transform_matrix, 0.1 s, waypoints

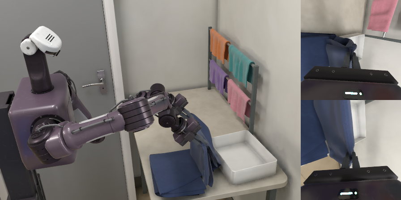R 641 -36 227, 69 -1 -72, 72 -1 69, 7. L 644 172 228, 69 -1 -72, 72 -1 69, 6. Base. Camera 279 -1178 1081, 12 87 -47, 98 -17 -7
right matrix: 0.018 0.720 0.694 0.641 1.000 -0.013 -0.013 -0.036 0.000 0.694 -0.720 0.227; gripper: 0.007
left matrix: 0.021 0.721 0.693 0.644 1.000 -0.015 -0.014 0.172 0.000 0.693 -0.721 0.228; gripper: 0.006
base: 0.000 0.000 0.000

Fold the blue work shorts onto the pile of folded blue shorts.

right matrix: 0.019 0.720 0.693 0.627 1.000 -0.015 -0.011 -0.036 0.002 0.693 -0.721 0.218; gripper: 0.006
left matrix: 0.020 0.718 0.695 0.632 1.000 -0.015 -0.013 0.174 0.001 0.696 -0.718 0.219; gripper: 0.000
